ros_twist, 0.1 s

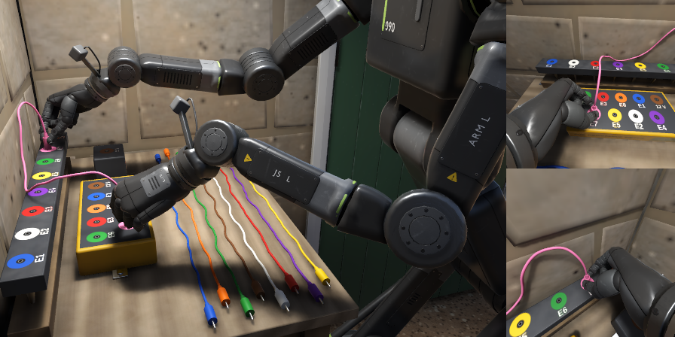R 722 -236 126, 44 42 -80, 73 -68 5, 1, tips 17 35 124, 16 58 126, 7 45 63, -10 43 56, -22 42 51. L 545 34 75, 30 -53 -79, -89 -46 -3, 1, tips 17 -37 124, 16 -59 126, 7 -45 63, -10 -43 56, -22 -42 51. Base. Camera 465 724 460, -18 -90 -41, -98 19 2

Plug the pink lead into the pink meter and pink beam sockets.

right_twist: {linear: {x: 0.004, y: -0.001, z: -0.004}, angular: {x: 0.01, y: 0.03, z: 0.00}}
right_gripper: {position: 0.002}
right_thumb: {thumb_x: 0.000, thumb_y: 0.000, thumb_z: 0.000}
right_index: {index_x: 0.000, index_y: 0.000, index_z: 0.000}
right_middle: {middle_x: 0.000, middle_y: 0.000, middle_z: 0.000}
right_ring: {ring_x: 0.000, ring_y: 0.000, ring_z: 0.000}
right_little: {little_x: 0.000, little_y: 0.000, little_z: 0.000}
left_twist: {linear: {x: 0.004, y: -0.001, z: -0.003}, angular: {x: 0.00, y: 0.00, z: 0.00}}
left_gripper: {position: 0.001}
left_thumb: {thumb_x: 0.000, thumb_y: 0.000, thumb_z: 0.000}
left_index: {index_x: 0.000, index_y: 0.000, index_z: 0.000}
left_middle: {middle_x: 0.000, middle_y: 0.000, middle_z: 0.000}
left_ring: {ring_x: 0.000, ring_y: 0.000, ring_z: 0.000}
left_little: {little_x: 0.000, little_y: 0.000, little_z: 0.000}
cmd_vel: {linear: {x: 0.000, y: 0.000}, angular: {z: 0.00}}
